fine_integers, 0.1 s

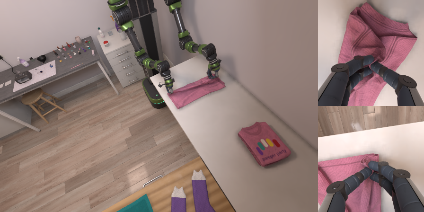R 624 -125 43, 0 0 -100, -100 4 0, 0, tips 0 -7 144, 12 4 147, -12 3 147. L 699 223 81, 0 0 -100, 97 25 0, 0, tips 0 8 144, 12 -3 146, -12 -3 147. Base. Camera 1329 -405 1009, -54 12 -83, 42 89 -15
62433,-12476,4332,-21798,22590,27,0,0,-690,14445,1151,369,14659,-1152,326,14678,69933,22285,8091,19168,24878,-11,0,0,800,14418,1151,-328,14597,-1151,-260,14687,0,0,0

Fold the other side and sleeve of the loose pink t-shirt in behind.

61799,-12403,4656,-21784,22607,57,11,0,2474,12278,1151,-2221,13064,-1151,-2281,13012,68404,22271,9401,19190,24894,-44,0,0,-2209,12355,1151,2143,13088,-1152,2517,12958,19,-1,0
